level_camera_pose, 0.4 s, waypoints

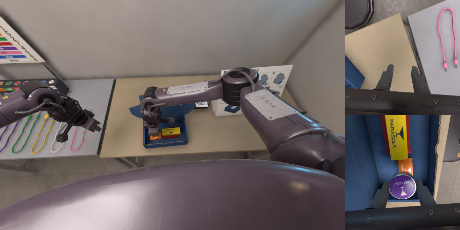R -100 668 284, -8 99 8, 10 9 -99, 51. L -374 580 260, -6 99 14, -92 -11 38, 35. Base. Camera 774, 0 87 49, 100 0 0
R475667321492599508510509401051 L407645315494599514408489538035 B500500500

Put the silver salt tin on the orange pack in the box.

R476670321494600507510508401041
